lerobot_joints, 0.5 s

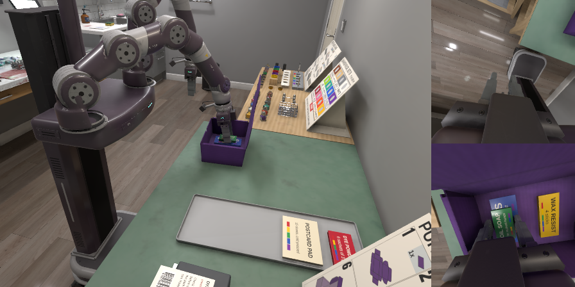R joints -46 55 9 78 -17 30 58, 445 161 27, 21 1 -98, 3 -100 0, 49. L joints 46 10 15 136 1 19 -42, 232 365 125, 0 0 -100, 8 -100 0, 28. Torso joints 685. Base. Camera 563 -820 574, -15 85 -51, 98 20 5
{"right_j1.pos": -45.7, "right_j2.pos": 55.3, "right_j3.pos": 8.9, "right_j4.pos": 77.7, "right_j5.pos": -16.9, "right_j6.pos": 30.0, "right_j7.pos": 58.0, "right_grip.pos": 52, "left_j1.pos": 45.9, "left_j2.pos": 9.8, "left_j3.pos": 15.3, "left_j4.pos": 136.2, "left_j5.pos": 0.5, "left_j6.pos": 18.8, "left_j7.pos": -41.7, "left_grip.pos": 30, "t1.pos": 685.4, "forward.pos": 0.0, "left.pos": 0.0, "turn_left.pos": 0.0}

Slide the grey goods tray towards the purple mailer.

{"right_j1.pos": -44.4, "right_j2.pos": 45.3, "right_j3.pos": 7.8, "right_j4.pos": 83.6, "right_j5.pos": -14.2, "right_j6.pos": 34.6, "right_j7.pos": 53.7, "right_grip.pos": 52, "left_j1.pos": 45.8, "left_j2.pos": 9.7, "left_j3.pos": 15.3, "left_j4.pos": 136.3, "left_j5.pos": 0.5, "left_j6.pos": 18.8, "left_j7.pos": -41.6, "left_grip.pos": 30, "t1.pos": 685.3, "forward.pos": 0.1, "left.pos": -0.2, "turn_left.pos": 0.0}
